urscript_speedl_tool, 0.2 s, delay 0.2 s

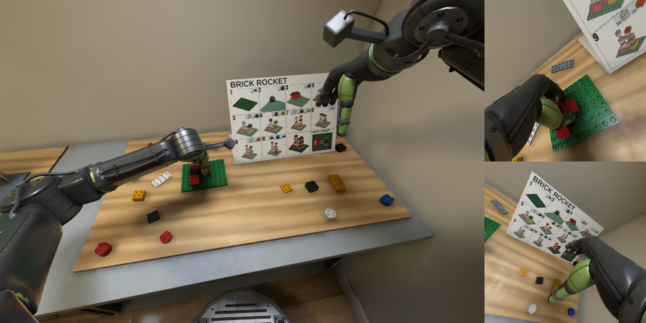R 195 213 349, 0 100 0, -3 0 100, 96, tips 15 -12 123, 21 106 124, 4 106 125, -13 107 122, -28 104 102. L -133 473 426, 0 100 0, 19 0 -98, 15, tips 16 -26 124, 16 -65 125, 7 -45 63, -10 -42 56, -22 -41 51. Base. Head -2 46. Camera 525, 0 72 69, 100 0 0

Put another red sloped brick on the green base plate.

speedl(in_tool([0.000, 0.000, 0.000, 0.00, 0.00, 0.00]), a=5) # right
rq_move(0) # right
set_thumb([0.000, 0.000, 0.000]) # right
set_index([0.000, 0.000, 0.000]) # right
set_middle([0.000, 0.000, 0.000]) # right
set_ring([0.000, 0.000, 0.000]) # right
set_little([0.000, 0.000, 0.000]) # right
speedl(in_tool([-0.003, 0.000, 0.010, 0.00, 0.00, 0.00]), a=5) # left
rq_move(255) # left
set_thumb([0.000, 0.000, 0.000]) # left
set_index([0.000, 0.000, 0.000]) # left
set_middle([0.000, 0.000, 0.000]) # left
set_ring([0.000, 0.000, 0.000]) # left
set_little([0.000, 0.000, 0.000]) # left
set_base([0.000, 0.000, 0.00])
set_head([0.00, 0.00])
